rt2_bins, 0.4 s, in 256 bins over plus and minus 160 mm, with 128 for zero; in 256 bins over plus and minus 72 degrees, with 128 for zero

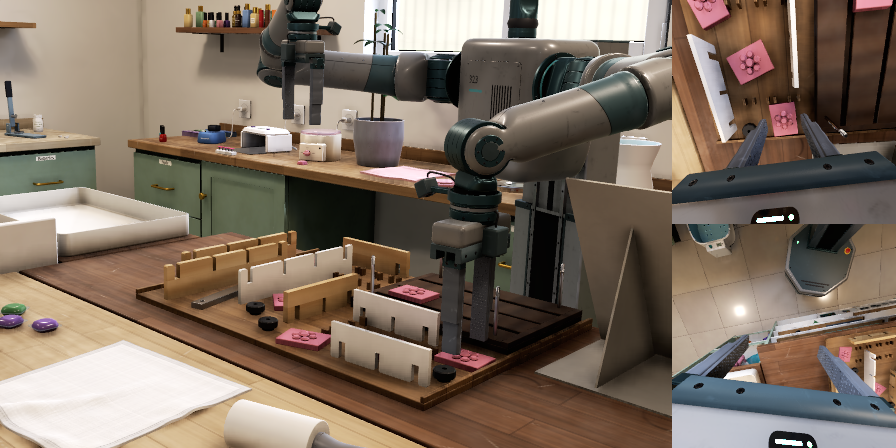R 468 -231 274, 0 0 -100, 0 100 0, 128. L 597 579 46, 0 0 -100, -92 -39 0, 62. Base. Camera 1249 1432 425, -46 -87 -21, -89 46 3

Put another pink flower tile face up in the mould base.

0 128 128 128 128 128 128 0 128 128 115 128 128 128 132 128 128 128
